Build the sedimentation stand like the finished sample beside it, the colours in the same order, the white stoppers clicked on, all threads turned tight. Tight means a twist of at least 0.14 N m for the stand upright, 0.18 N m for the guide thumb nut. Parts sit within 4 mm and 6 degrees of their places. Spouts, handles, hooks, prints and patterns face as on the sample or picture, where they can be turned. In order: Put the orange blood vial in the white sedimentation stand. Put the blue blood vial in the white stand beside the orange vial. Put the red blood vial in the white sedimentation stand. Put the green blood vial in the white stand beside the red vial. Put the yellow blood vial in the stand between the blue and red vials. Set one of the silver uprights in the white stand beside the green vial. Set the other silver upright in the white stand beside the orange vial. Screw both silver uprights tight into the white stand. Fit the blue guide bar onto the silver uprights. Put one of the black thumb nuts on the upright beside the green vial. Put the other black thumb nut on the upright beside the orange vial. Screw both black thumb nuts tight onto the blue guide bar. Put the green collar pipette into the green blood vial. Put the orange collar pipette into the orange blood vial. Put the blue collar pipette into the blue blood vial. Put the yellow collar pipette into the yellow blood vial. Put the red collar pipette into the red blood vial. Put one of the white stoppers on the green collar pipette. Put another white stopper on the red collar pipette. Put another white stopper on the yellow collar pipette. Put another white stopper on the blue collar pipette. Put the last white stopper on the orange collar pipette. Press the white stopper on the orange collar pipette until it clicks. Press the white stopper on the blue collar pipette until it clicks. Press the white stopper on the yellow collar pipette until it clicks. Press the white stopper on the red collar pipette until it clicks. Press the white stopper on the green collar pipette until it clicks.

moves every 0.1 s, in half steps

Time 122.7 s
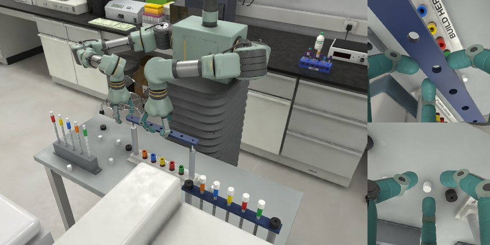C535 R435683525500600500575500434032t500477646i521512646m479512647e391631579 L480661469500600500552500585031t500530632i517489631m483490632e548588457

Li500503499m500503499
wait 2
L502500499498502499500
L501500498497506497500
L501504498
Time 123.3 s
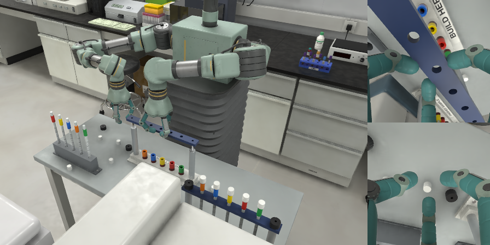C535 R435683525500600500575500434032t500477646i521512646m479512647e391631579 L480661469500600500553500585031t500530632i517489631m483490632e548588457

L501506498
L502508499
L502508499
L502510501
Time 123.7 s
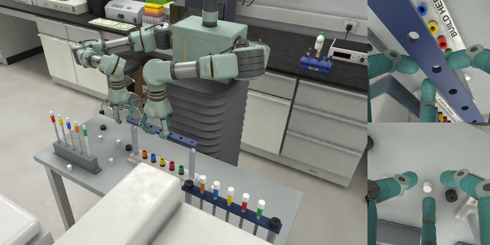C535 R435683525500600500575500434032t500477646i521512646m479512647e391631579 L480663468501600499555500584031t500530632i517489631m483490632e547589457

L504510501
L504508501i501503500
L504506501
hold
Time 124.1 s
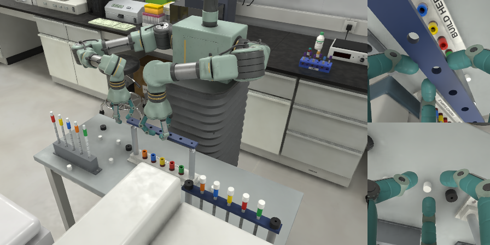C535 R435683525500600500575500434032t500477646i521512646m479512647e391631579 L480664468501600499555500584031t500530632i518489630m483490631e547589457

hold
L504496501
L504490501
L505488503498500501500
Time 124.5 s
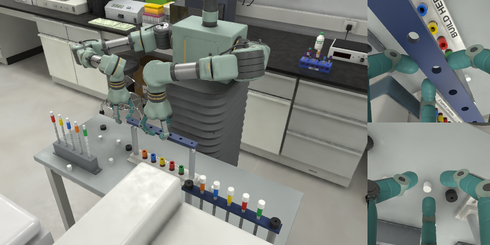C535 R435683525500600500575500434032t500477646i521512646m479512647e391631579 L480663468501600499555500584031t500530632i518490631m483490632e547589457

L505490503494498502500
hold
hold
L504496501
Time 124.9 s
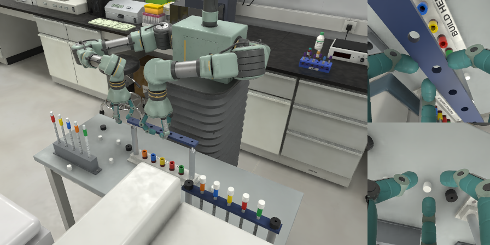C535 R435683525500600500575500434032t500477646i521512646m479512647e391631579 L480662468501600497554502584031t500530632i518490631m483490632e547588457

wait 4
L504498501
L506498500
hold
hold
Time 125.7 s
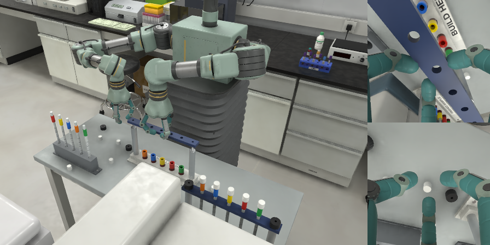C535 R435683525500600500575500434032t500477646i521512646m479512647e391631579 L480663468501600497554503584031t500530632i518490631m483490632e548588457

hold
hold
L502498499504500501500
L502498499506500500500
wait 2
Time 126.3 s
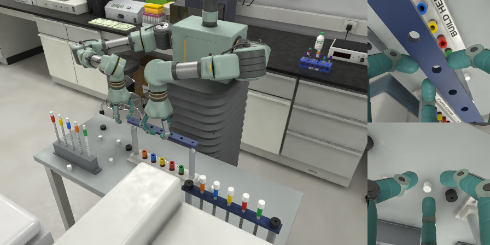C535 R435683525500600500575500434032t500477646i521512646m479512647e391631579 L480663468501600499554501584031t500530632i518490631m483490632e548589456

hold
hold
L503498503500498500500
hold
hold
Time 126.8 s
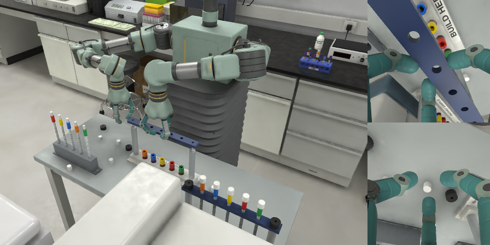C535 R435683525500600500575500434032t500477646i521512646m479512647e391631579 L480663468501600499553500585031t500530632i518490631m483490632e548589456

hold
L502500501
L502502501
L502506501
L502508501
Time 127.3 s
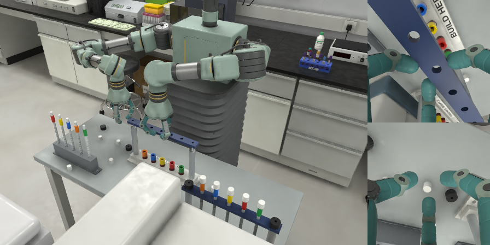C535 R435683525500600500575500434032t500477646i521512646m479512647e391631579 L480663468501600499553500585031t500530632i518490631m483490632e548589456

hold
hold
hold
hold
L502510501
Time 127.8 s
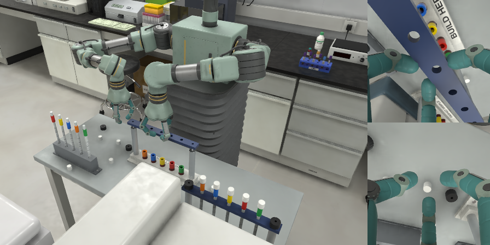C535 R435683525500600500575500434032t500477646i521512646m479512647e391631579 L480665468501600499553500585031t500530632i518490631m483490632e548590456

L502520501
L502524501
L502520501
L504512501
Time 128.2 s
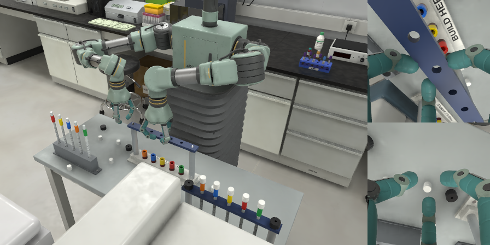C535 R435683525500600500575500434032t500477646i521512646m479512647e391631579 L480668468501600499553500585031t500530632i518490631m483490632e547592456

hold
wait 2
L502498501t500496500i500503499
Lt500500503i505500505m495499506
Lt500515512i522489516m478489516
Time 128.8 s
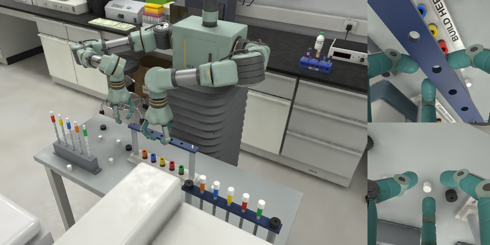C535 R435683525500600500575500434032t500477646i521512646m479512647e391631579 L480669468501600499553500585032t500531633i518490632m483490632e547593456

Lt500536515i537479517m463479517
Lt500543511i543474511m456474510
Lt500535503i531480502m468480501
Lt500519499
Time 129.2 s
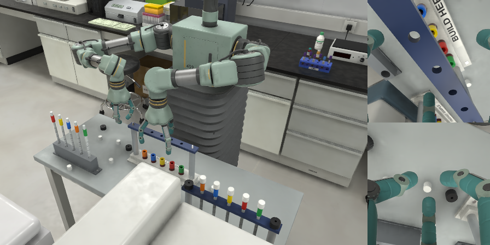C535 R435683525500600500575500434032t500477646i521512646m479512647e391631579 L480669468501600499553500585126t500573648i561465649m439466649e547593456

Lt500509498i510494497m490493497
Lt500504499
Li504498499
Lm498499500
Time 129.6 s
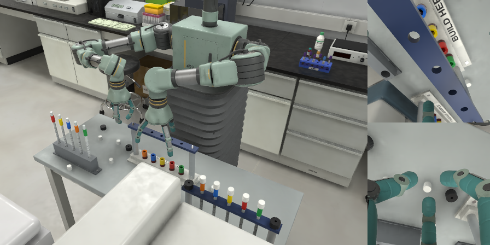C535 R435683525500600500575500434032t500477646i521512646m479512647e391631579 L480669468501600499553500585142t500582647i571459646m430459647e547593456

Rt500496500i502502500m498501500 L502494501t500492500i494503500m505504500
L502484501t500487500i489506500m510507500
R505498494m498501500 L502470501t500488500i490506500m510506500
R512504471 L502450501t500491500i491505500m509505500
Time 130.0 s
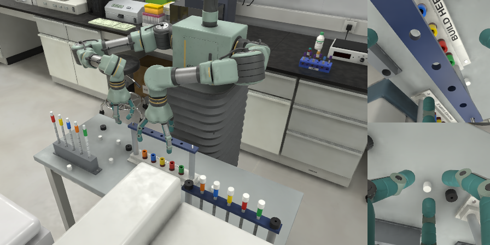C535 R435683525500600500575500434038t500473646i523513646m477513647e391631579 L480666468501600499553500585123t500569647i560465647m439465647e547592456

R523512443 L510440497t500494500i490506500m510505500
R535526413 L526444488501498502500t500495500i490506500m510505500
R542540396 L546460478500494500500t500495500i490506500m509505500
R541554398 L560478470500490500500t500494500i490506500m509506500
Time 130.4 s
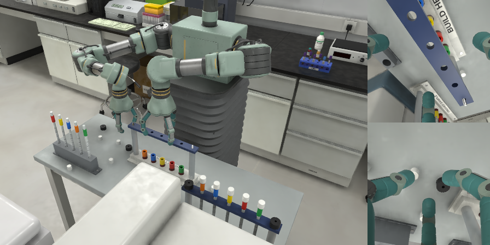C535 R440687512500600501575500434038t500473646i523513646m477513647e395634567 L484659466501600499552500586102t500562647i549472647m450471647e551587456

R535562415 L569490465500486500500t500493500i490506500m510506500
R525560443498502501500 L573498464500484500500t500492500i490506500m510506500
R516552468 L573502466500482500500t500492500i490506500m510506500
R506532486 L573504466500482500500t500491500i490506500m510506500
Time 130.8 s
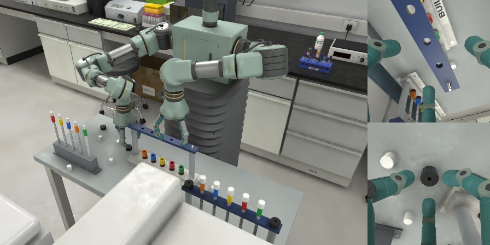C535 R444697502500600501575500434038t500473646i523513646m477513647e400640558 L495659461500600499544500590078t500553647i538478647m461478647e562586454

R503516497 L573506466500482500500t500492500i489506500m510506500
L573506466500484500500t500490500i489506500m511506500
L573508464500484500500t500488500i489506500m511506500
L573510464500484500500t500488500i494504500m511506500
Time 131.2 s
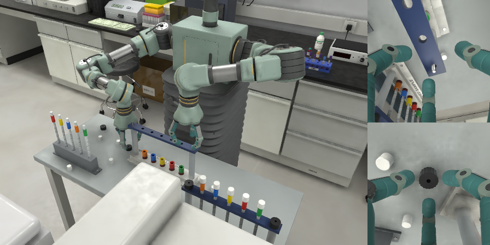C535 R444698502500600500575500434038t500473646i523513646m477513647e401642557 L506660455500600500536500593051t500540647i525485647m473485647e574588453

L573510464500482500500t500487500i495503500m505503500
L573510466500482500500t500487500i496502500m504503500
L573510466500482500500t500498499i496502499m504502499
L571512467500482500500t500496498i492505497m508505497
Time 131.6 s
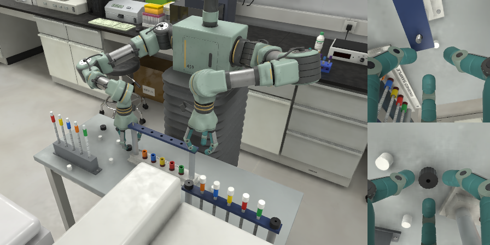C535 R444698502500600500575500434038t500473646i523513646m477513647e401642557 L517662449500600500527500596036t500530647i521488647m479488647e585590453

L571512465500482500500t500496500i499500500m501500500
L571514465500484500500t500494499i497502499m503502499
L571512465500484500500t500493499i495503498m505503498
L571514467500484500500t500498501i502499501m498499501
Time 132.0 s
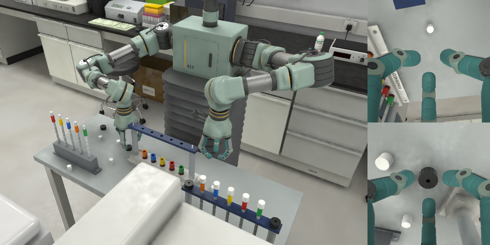C535 R444698502500600500575500434038t500473646i523513646m477513647e401642557 L528664444500600500518500598024t500523645i516491645m484491645e596592455

L571514467499482498500t500500501
L570516467499482498500i505497502m495497502
L570516467500482500500
L570518467500482500500
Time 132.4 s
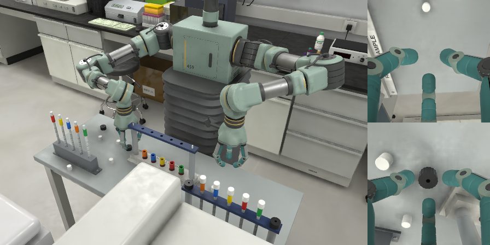C535 R444698502500600500575500434038t500473646i523513646m477513647e401642557 L539667438500600500508500600031t500524647i520488647m480489647e605595457

L569520465498484501500
L569522465498484501500
L570524467500484500500
L568524468500482500500
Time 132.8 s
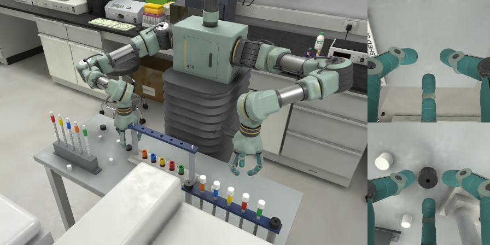C535 R444698502500600500575500434038t500473646i523513646m477513647e401642557 L550671433500600500500500600031t500524647i521488647m480488647e614599460

L566526468499482498500
L564530469499482498500e529516512
L561534472499484498500
L553536474500488500500
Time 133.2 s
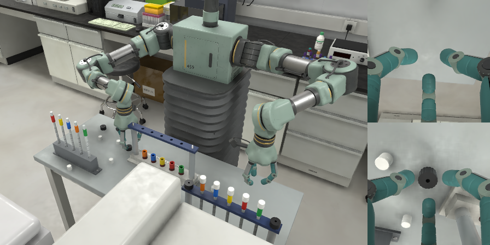C535 R444698502500600500575500434038t500473646i523513646m477513647e401642557 L559676428500600500491500600031t500524647i521488647m480488647e619602462

L544536481500492500500
L530534487
L517528495
hold
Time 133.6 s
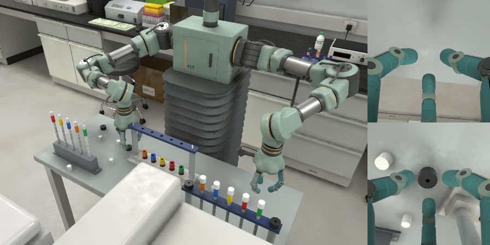C535 R444698502500600500575500434038t500473646i523513646m477513647e401642557 L565682425500600500488500599031t500524647i521488647m480488647e622605464

L502506501
hold
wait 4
R499498502 L497496505
L495496506
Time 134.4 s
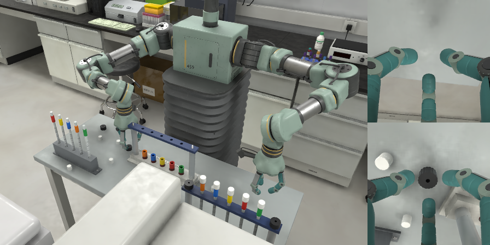C535 R444698502500600500575500434038t500473646i523513646m477513647e401642557 L565683425500600500488500599031t500524647i521488647m480488647e622606463

hold
hold
R499498502 L499496502
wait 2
R499512502
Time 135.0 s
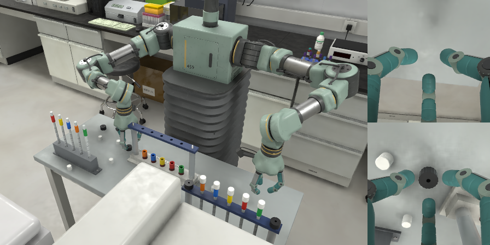C535 R444698502500600500575500434038t500473646i523513646m477513647e401642557 L565683425500600500488500599031t500524647i521488647m480488647e622606463

R499526502
R499532502
R499526502
R499516502
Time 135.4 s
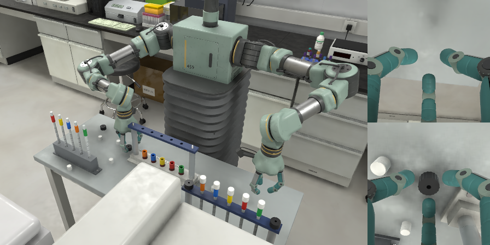C535 R444702502500600500575500434038t500473646i523513646m477513647e401644558 L565683425500600500488500599031t500524647i521488647m480488647e622606463

hold
hold
hold
hold
Rt500504500i496498500m504497500
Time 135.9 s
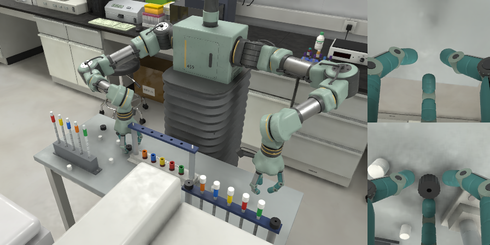C535 R444704502500600500575500434038t500473646i523513646m477513647e402645558 L565683425500600500488500599031t500524647i521488647m480488647e622606463

hold
Rt500504500i496498500m504497500
Rt500504500i496498500m505498500
Rt500504500i496498500m505498500
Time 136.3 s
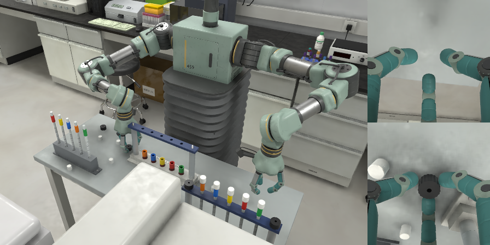C535 R444704502500600500575500434027t500478646i518511646m482510647e401645558 L565683425500600500488500599031t500524647i521488647m480488647e622606463

Rt500504500i496498500m505498500
Rt500504500i496497500m502499500
Rt500502499i497498498m504497498
Rt500506497i491495495m509494495
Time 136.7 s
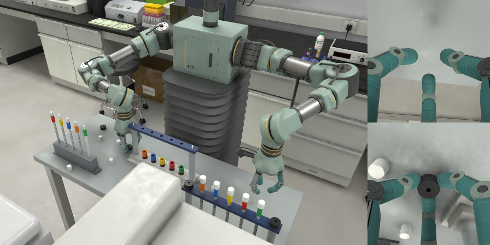C535 R444703502500600500575500434024t500480647i517510647m483510647e401645558 L565683425500600500488500599031t500524647i521488647m480488647e622606463

R501498502t500510495i487492492m515492492
R501494502
R501486502i488493494
R501470502
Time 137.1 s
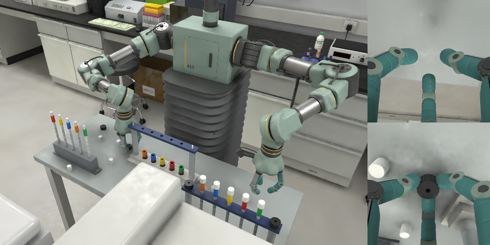C535 R444703502500600500575500434022t500480646i516509646m484508646e401645558 L565683425500600500488500599031t500524647i521488647m480488647e622606463

R501448502
R499418502
R499386502
R499364502
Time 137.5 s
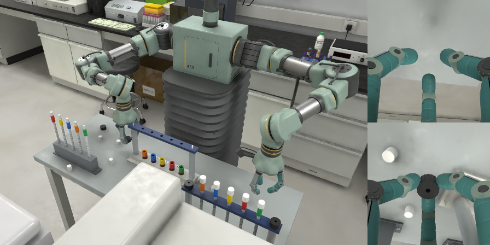C535 R444693502500600500575500433022t500480646i516510646m484508646e400639557 L565683425500600500488500599031t500524647i521488647m480488647e622606463

R501352504
R502348501500494500500
R506350500500486500500
R516358491500474500500
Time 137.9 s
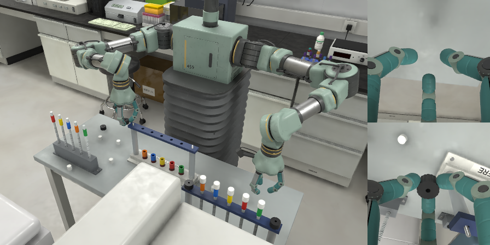C535 R444667501500600500577500436022t500480646i516510646m484508646e399624554 L565683425500600500488500599031t500524647i521488647m480488647e622606463

R532368480500464500500
R551384466500454500500
R568400453500450500500
R581420441500448500500
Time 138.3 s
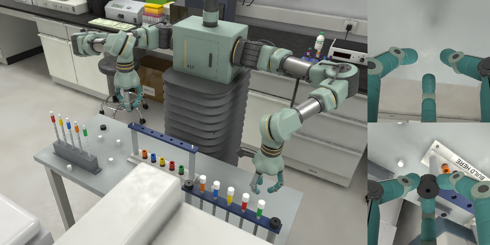C535 R452649496500600500590500456022t500480646i516510646m484508646e403609547 L565683425500600500488500599031t500524647i521488647m480488647e622606463

R591438434500446500500
R598454428500446500500
R603468426500446500500
R605482425500448500500
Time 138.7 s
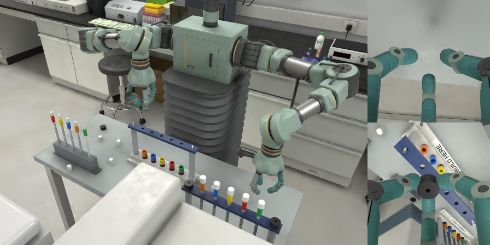C535 R465643486500600500598500481022t500480646i516510646m484508646e416600533 L565683425500600500488500599031t500524647i521488647m480488647e622605463

R607490423498448501500
R607498423498448501500i489492495m514494493
R605504423498448501500
R605512423498448501500
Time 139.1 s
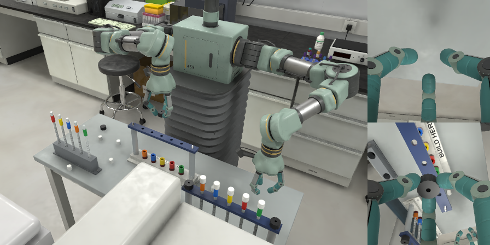C535 R482642473500600500600500509022t500481646i517509646m485509646e432596521 L565683425500600500488500599031t500524647i521488647m480488647e622605463

R605518423498448501500
R605524425499448498500
R603530426499448498500
R591532434498456499500
